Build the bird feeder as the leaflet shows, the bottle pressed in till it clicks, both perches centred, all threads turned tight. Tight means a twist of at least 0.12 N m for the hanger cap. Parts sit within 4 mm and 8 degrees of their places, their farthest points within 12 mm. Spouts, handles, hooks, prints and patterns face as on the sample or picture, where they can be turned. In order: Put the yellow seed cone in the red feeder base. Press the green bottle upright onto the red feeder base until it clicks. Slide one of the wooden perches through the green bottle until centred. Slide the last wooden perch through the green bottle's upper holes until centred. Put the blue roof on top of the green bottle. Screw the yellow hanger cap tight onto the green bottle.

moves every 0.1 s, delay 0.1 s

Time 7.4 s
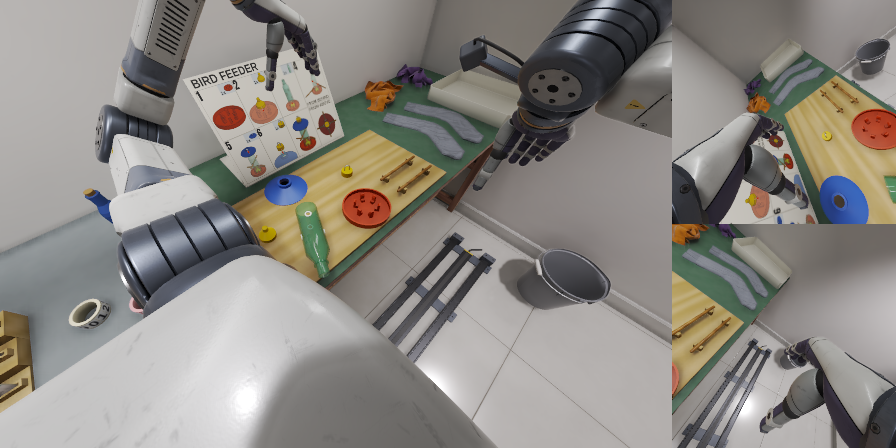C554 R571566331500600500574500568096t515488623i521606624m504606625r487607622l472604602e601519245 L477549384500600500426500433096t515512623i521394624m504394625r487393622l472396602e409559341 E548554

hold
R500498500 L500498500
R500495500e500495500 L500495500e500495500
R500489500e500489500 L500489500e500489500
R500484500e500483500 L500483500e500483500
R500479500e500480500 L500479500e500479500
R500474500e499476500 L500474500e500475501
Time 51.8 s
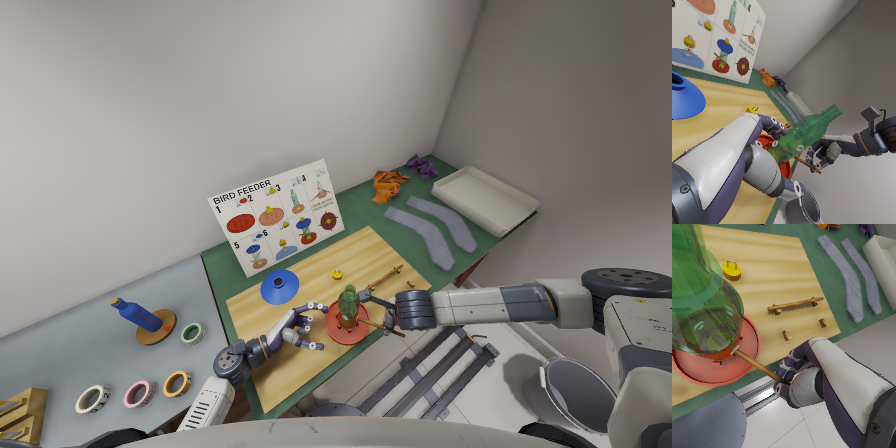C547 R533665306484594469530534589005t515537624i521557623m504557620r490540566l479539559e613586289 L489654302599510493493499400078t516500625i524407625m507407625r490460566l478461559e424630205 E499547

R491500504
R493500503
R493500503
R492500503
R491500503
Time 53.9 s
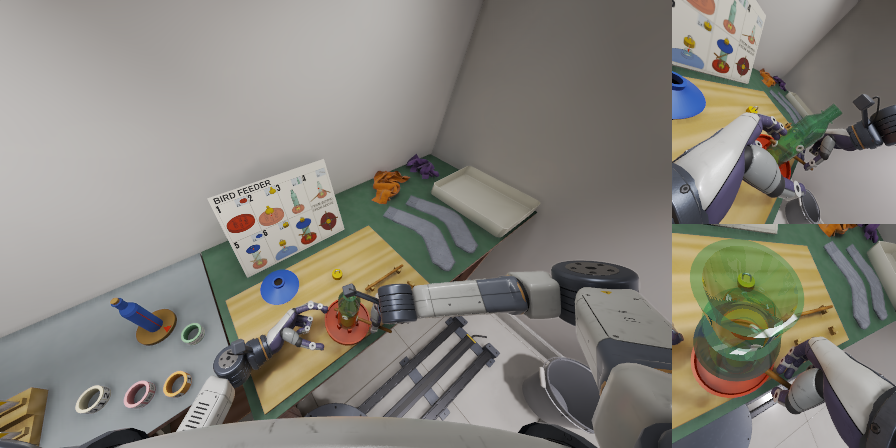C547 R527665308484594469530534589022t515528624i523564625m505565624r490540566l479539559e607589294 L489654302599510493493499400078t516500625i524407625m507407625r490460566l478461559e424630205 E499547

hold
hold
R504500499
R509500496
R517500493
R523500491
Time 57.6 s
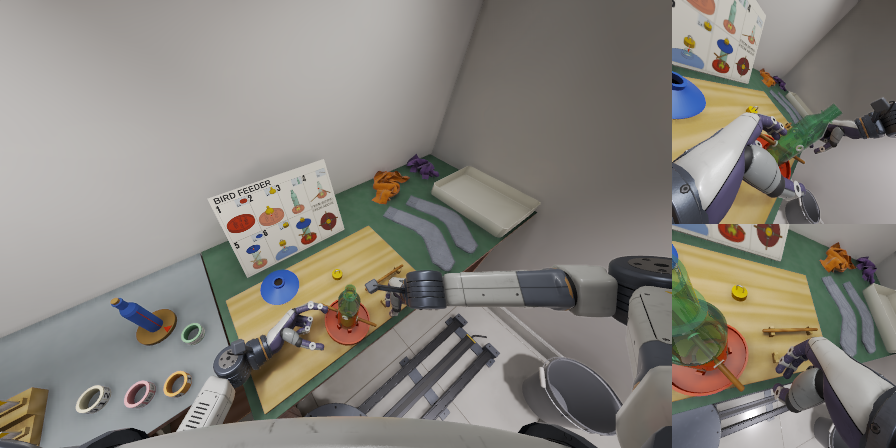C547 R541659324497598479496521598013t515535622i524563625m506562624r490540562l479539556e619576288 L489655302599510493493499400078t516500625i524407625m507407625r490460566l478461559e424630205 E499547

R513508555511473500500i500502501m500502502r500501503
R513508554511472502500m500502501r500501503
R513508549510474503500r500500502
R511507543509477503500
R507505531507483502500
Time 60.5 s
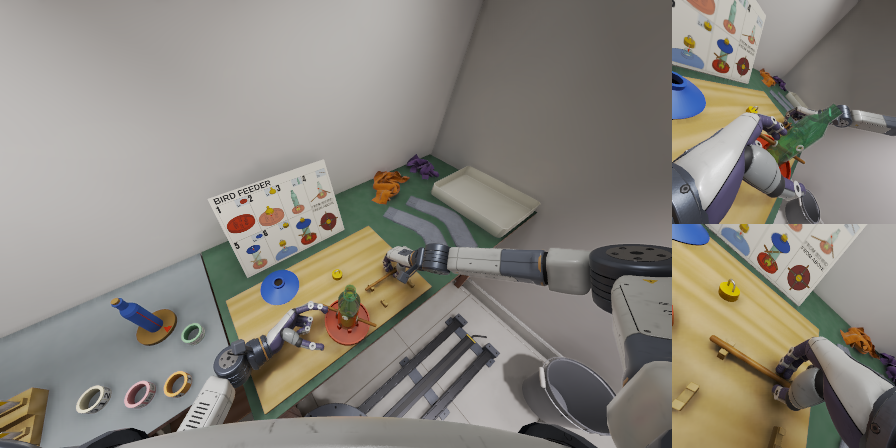C547 R550674356500600501445499583013t515534624i523562625m505561625r490540566l478539559e614577293 L489655302599510493493499400078t516500625i524407625m507407625r490460566l478461559e424630205 E499547

Ri499496499m499496498
Rt501505499i499496499
Rt500506499i499496499m500496499
Rt500507498m500496498
Rt499507498i500496499
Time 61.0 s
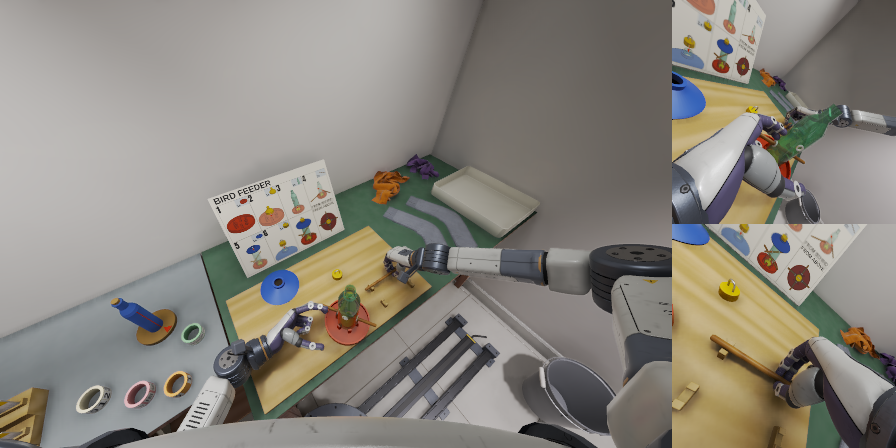C547 R550674356500600501445500583006t516537624i521558624m504558624r490540566l478539559e614577293 L489655302599510493493499400078t516500625i524407625m507407625r490460566l478461559e424630205 E499547

hold
hold
R500498500t500507498m500497499
R500496500
R500491500
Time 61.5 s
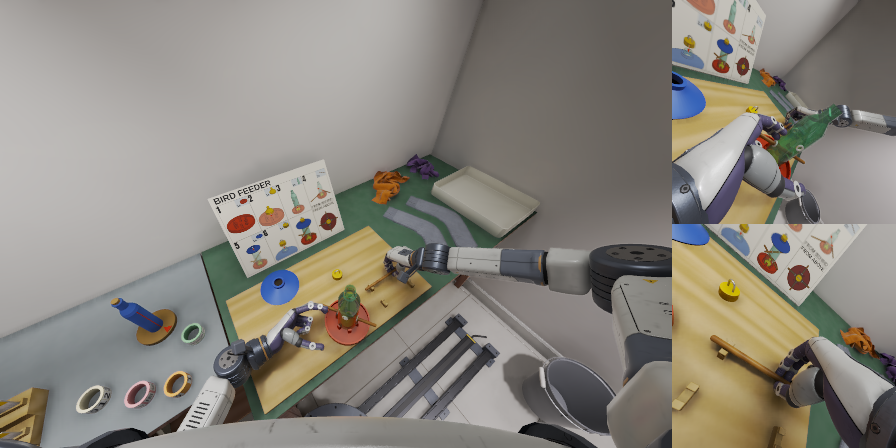C547 R550673356500600501445499583005t515537624i522557624m504558623r490540566l478539559e614576293 L489655302599510493493499400078t516500625i524407625m507407625r490460566l478461559e424630205 E499547

R500488500
R500485500e502485504
R500486500499499500500e502484504
R499489500
R500493500
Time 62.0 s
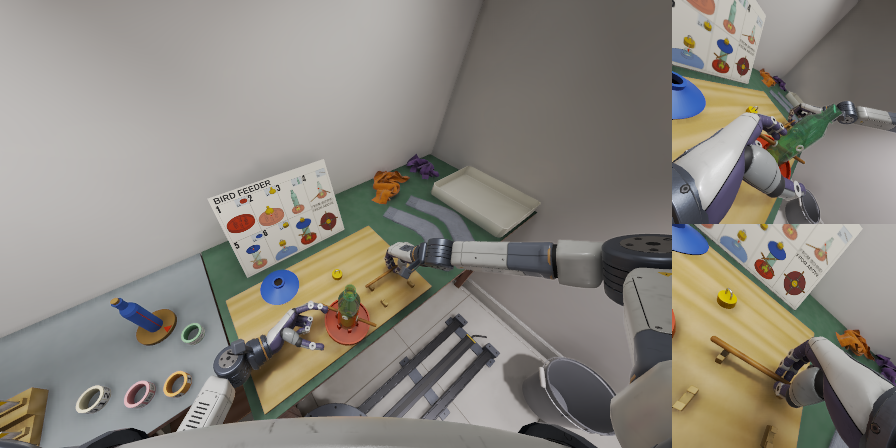C547 R550667356500600500444500583005t515537624i522557624m504558623r490540566l478539559e616570294 L489654302599510493493499400078t516500625i524407625m507407625r490460566l478461559e424630205 E499547

hold
R500499500
hold
hold
hold
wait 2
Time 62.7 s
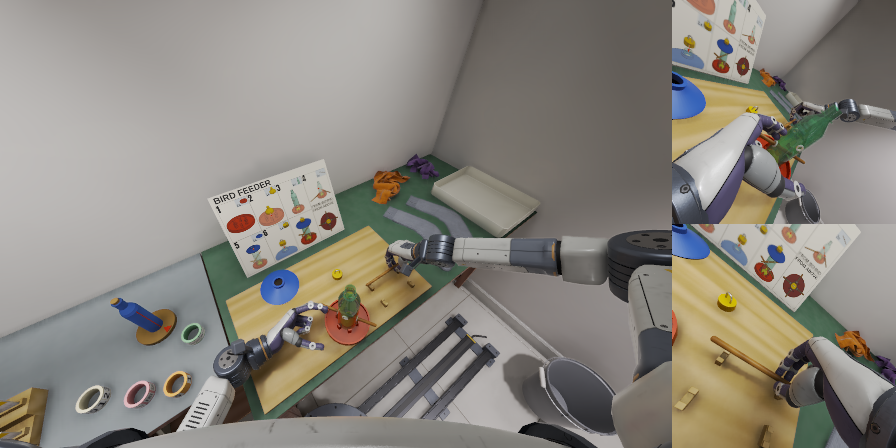C547 R550666356500600500444500583005t515537624i522557624m504558623r490540566l478539559e616570294 L489654302599510493493499400078t516500625i524407625m507407625r490460566l478461559e424630205 E499547

R497498499501498501500
R494496497503495502500
R489493494506490505500
R484490492509486509500
R478487492510482512500
R474486493511479514500
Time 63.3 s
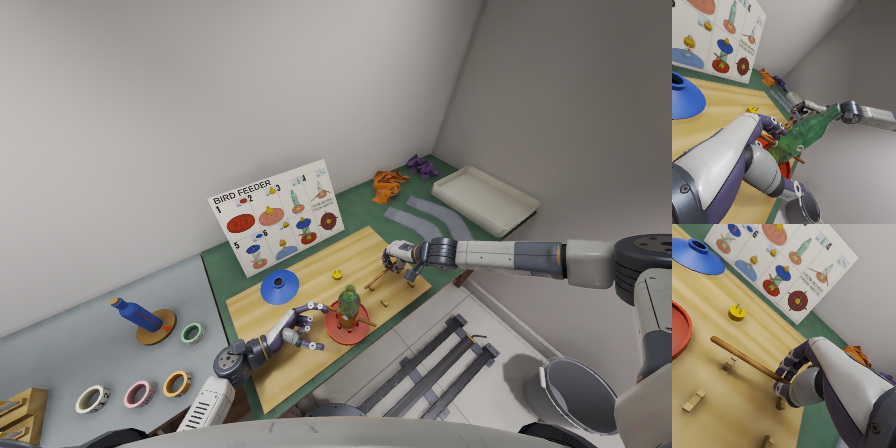C547 R542661353488599510430484570005t515537624i522557624m504558623r490540566l478539559e618570291 L489654302599510493493499400078t516500625i524407625m507407625r490460566l478461559e424630205 E499547

R471486496510478515500
R470487498509478516500
R472488501507480515500
R475490501506483514500
R481493502504488510500
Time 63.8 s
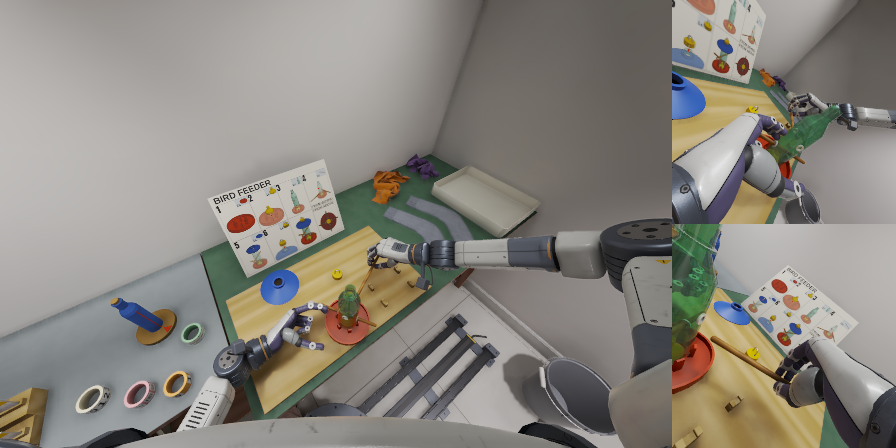C547 R528655353461591515418458540005t515537624i522557624m504558623r490540566l478539559e611567299 L489654302599510493493499400078t516500625i524407625m507407625r490460566l478461559e424630205 E499547

R488497501502492506500
R495498501501496503500
hold
hold
hold
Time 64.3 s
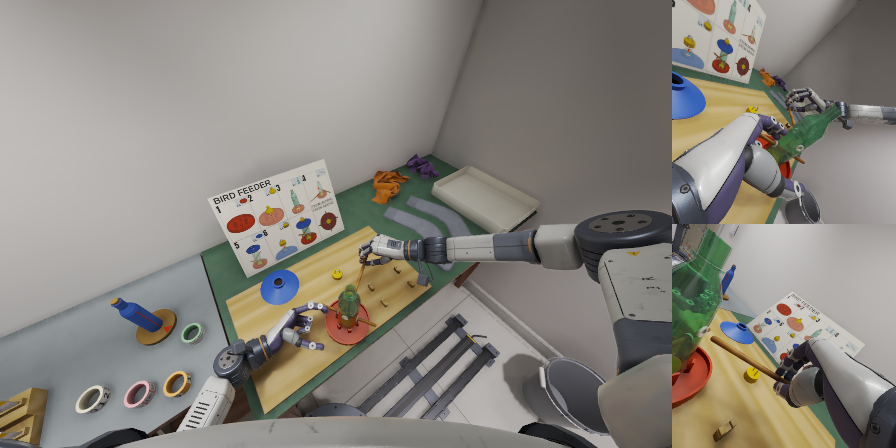C547 R524653353452587514419450530005t515537624i522557624m504558623r490540566l478539559e609568301 L489654302599510493493499400078t516500625i524407625m507407625r490460566l478461559e424630205 E499547

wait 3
R499500499
R499501498
R498501496500501501500
R498500495
R498500494
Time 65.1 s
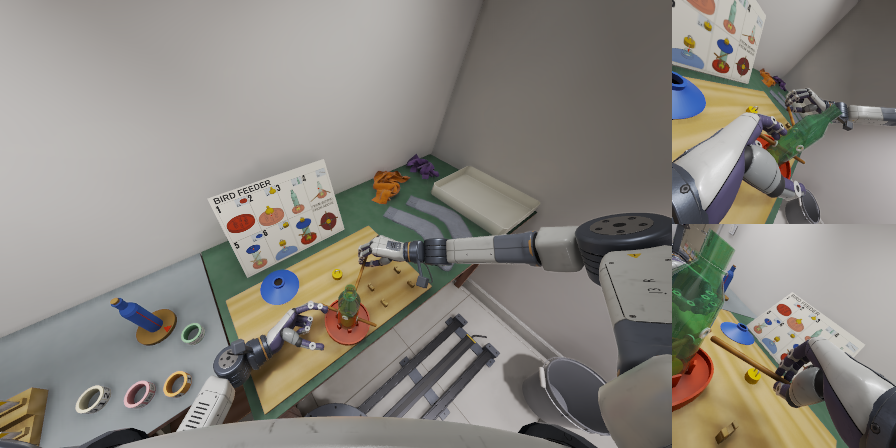C547 R523654352452586514419450531005t515537624i522557624m504558623r490540566l478539559e609569300 L489654302599510493493499400078t516500625i524407625m507407625r490460566l478461559e424630205 E499547

R498500494
R497500493
R497500494
R498500495
R499500496
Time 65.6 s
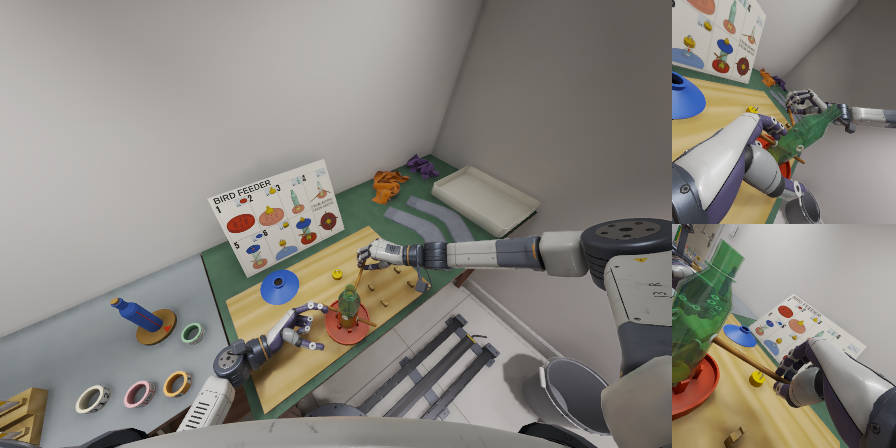C547 R522654349452586514419450531005t515537624i522557624m504558623r490540566l478539559e611570299 L489654302599510493493499400078t516500625i524407625m507407625r490460566l478461559e424630205 E499547

hold
R500500500
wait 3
R498500496
R497500492
R495500487
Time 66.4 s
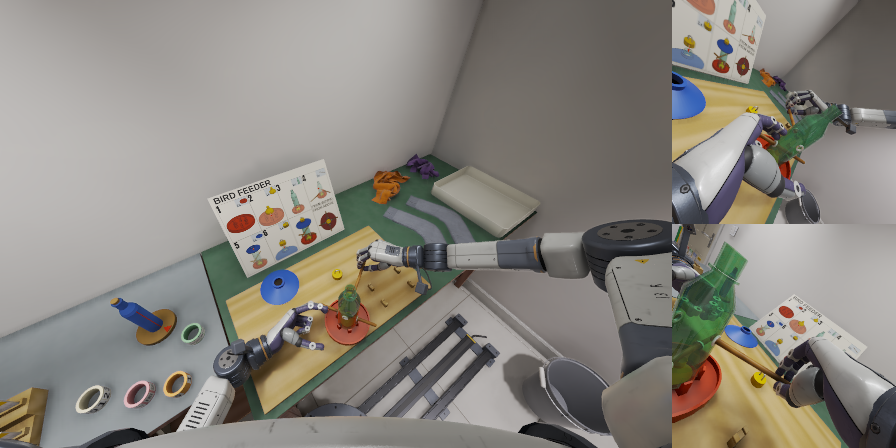C547 R521654347452586514419450531005t515537624i522557624m504558623r490540566l478539559e612570298 L489654302599510493493499400078t516500625i524407625m507407625r490460566l478461559e424630205 E499547

R493500483
R493500482500500499500
R494500483
R495500487
R496500490
